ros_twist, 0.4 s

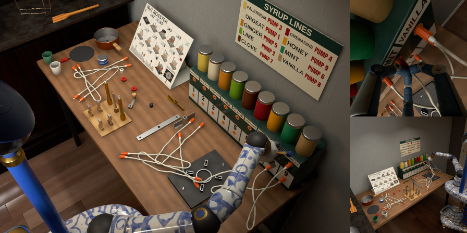R 751 -92 167, 54 4 -84, -84 -6 -54, 1, tips 0 -6 130, 8 4 135, -10 4 135. Base. Camera -20 -502 1324, 38 53 -76, 81 -59 0

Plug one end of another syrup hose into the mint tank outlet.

twist: {linear: {x: 0.022, y: -0.001, z: -0.001}, angular: {x: 0.00, y: 0.00, z: 0.00}}
gripper: {position: 0.008}
thumb: {thumb_x: 0.000, thumb_y: 0.009, thumb_z: -0.008}
index: {index_x: -0.011, index_y: -0.005, index_z: -0.015}
middle: {middle_x: 0.012, middle_y: -0.007, middle_z: -0.014}
cmd_vel: {linear: {x: -0.001, y: 0.000}, angular: {z: -0.001}}
